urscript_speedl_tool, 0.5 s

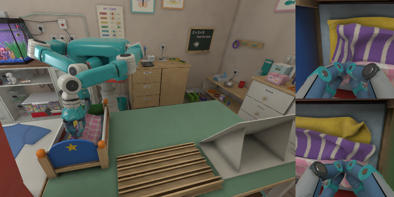R -333 424 587, -2 98 -21, 53 18 83, 5, tips 0 -6 123, 3 0 123, 0 12 120, -10 0 124. L -293 421 420, -2 98 -22, -85 10 52, 5, tips 0 6 123, 2 0 123, 0 -12 121, -12 0 123. Base. Camera 546, 1 50 87, 100 -3 0

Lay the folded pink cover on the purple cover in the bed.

speedl(in_tool([0.038, -0.030, 0.031, 0.12, 0.09, -0.03]), a=5) # right
rq_move(255) # right
set_thumb([0.000, 0.000, 0.000]) # right
set_index([0.000, 0.000, 0.000]) # right
set_middle([0.000, 0.000, 0.000]) # right
set_ring([0.000, 0.000, 0.000]) # right
speedl(in_tool([0.029, 0.038, 0.030, -0.09, 0.12, -0.03]), a=5) # left
rq_move(255) # left
set_thumb([0.000, 0.000, 0.000]) # left
set_index([0.000, 0.000, 0.000]) # left
set_middle([0.000, 0.000, 0.000]) # left
set_ring([0.000, 0.000, 0.000]) # left
set_base([0.000, 0.000, 0.000])
